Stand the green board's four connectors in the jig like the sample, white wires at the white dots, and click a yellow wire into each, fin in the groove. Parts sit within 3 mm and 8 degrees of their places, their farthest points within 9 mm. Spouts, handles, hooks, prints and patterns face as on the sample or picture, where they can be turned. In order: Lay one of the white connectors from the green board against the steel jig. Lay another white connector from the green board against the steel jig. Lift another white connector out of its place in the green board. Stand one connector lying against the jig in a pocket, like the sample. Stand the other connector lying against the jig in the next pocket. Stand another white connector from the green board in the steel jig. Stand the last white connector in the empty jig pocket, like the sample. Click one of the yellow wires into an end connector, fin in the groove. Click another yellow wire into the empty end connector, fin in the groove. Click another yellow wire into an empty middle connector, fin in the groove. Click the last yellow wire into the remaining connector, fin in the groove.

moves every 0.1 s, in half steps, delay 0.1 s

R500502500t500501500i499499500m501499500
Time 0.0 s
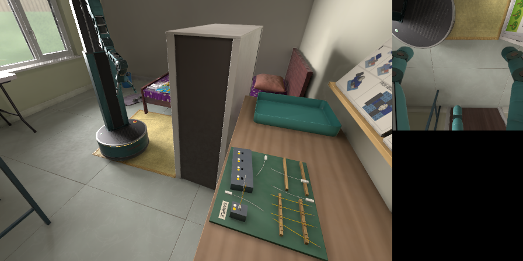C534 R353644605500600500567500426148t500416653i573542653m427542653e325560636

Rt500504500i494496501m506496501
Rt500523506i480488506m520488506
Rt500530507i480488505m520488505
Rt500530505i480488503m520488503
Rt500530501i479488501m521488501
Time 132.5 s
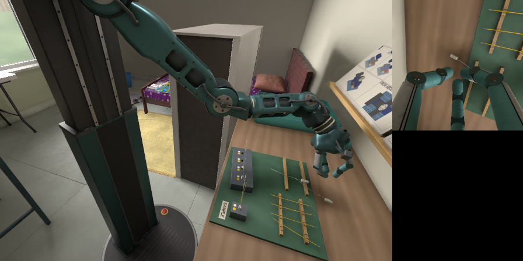C534 R610609356524595481426531560014t500481652i512507652m488507653e518552371

R468522536498500498500t500482500
R457530551t500481500
R449536557498498498500t500485500
R445540559498498498500
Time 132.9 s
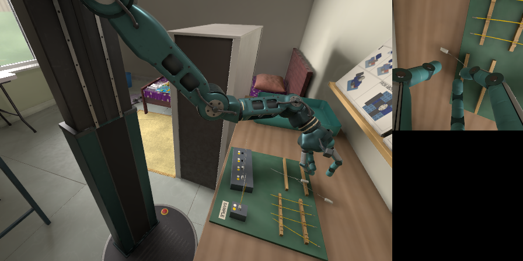C534 R603614365525595480426532559030t500458653i512507652m488507653e512557374

R445540559498500498500
R449538557498500498500
R451538555498498498500
R459532547500498498500
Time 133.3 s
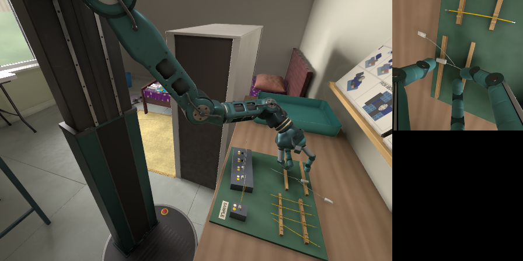C534 R591623377527594478426535558034t500452653i512507652m488507653e502563379

R468522536500500498500
R483512519
hold
R500500500
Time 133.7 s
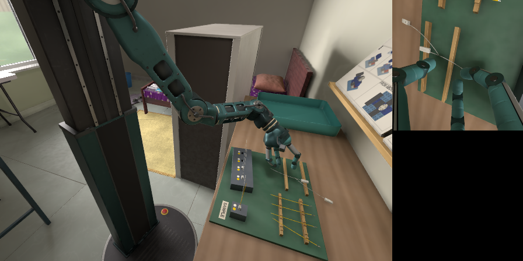C534 R586627384529593478427536557034t500452653i512507652m488507653e497566381

hold
R500504500
R500526500
R500548498500498502500
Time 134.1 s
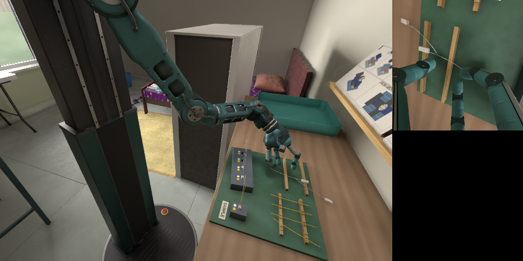C534 R586627384528593478427536558034t500452653i512507652m488507653e497566381

R500546498
R498530500
R498514502
hold
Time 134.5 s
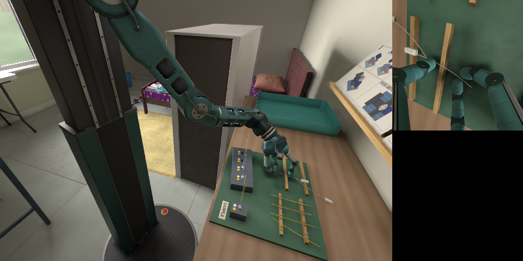C534 R585636384528594478426535557034t500452653i512507652m488507653e500564382

hold
Ri495497500m505497500
R500500498
hold
